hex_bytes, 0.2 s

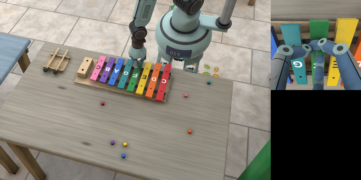R 12 1170 1044, -1 100 0, 70 0 -71, 7, tips 0 -7 142, 7 -9 140, -6 14 144. Base. Camera 1235, 0 80 60, 100 0 0

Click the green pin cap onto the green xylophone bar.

803801812800800800FFF80079884187684085B78784B85D800800800
